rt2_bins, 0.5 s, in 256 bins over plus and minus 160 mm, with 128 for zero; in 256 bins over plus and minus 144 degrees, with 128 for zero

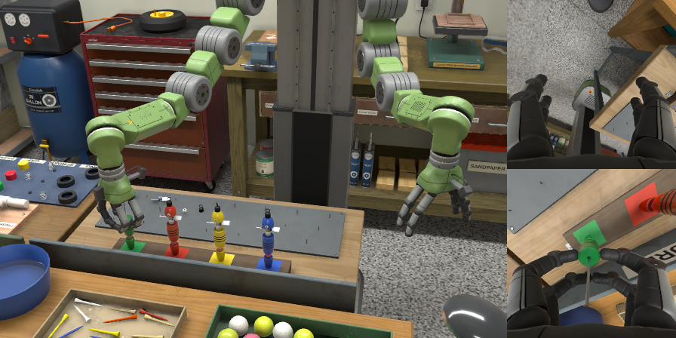R 633 -371 99, 0 0 -100, 48 88 0, 25, tips 18 -23 131, 18 18 132, -18 8 127, -18 -8 127. L 538 365 162, 0 1 -100, 53 -85 -1, 126, tips 18 74 147, 18 -74 147, -18 -74 147, -18 74 147. Base. Camera 1589 222 871, -84 -22 -50, -24 97 -2

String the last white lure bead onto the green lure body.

0 123 130 145 128 128 127 177 128 124 128 128 134 127 128 142 131 128 114 130 128 128 128 128 128 128 0 128 128 128 128 128 128 128 128 128 128 128 128 128 128 128
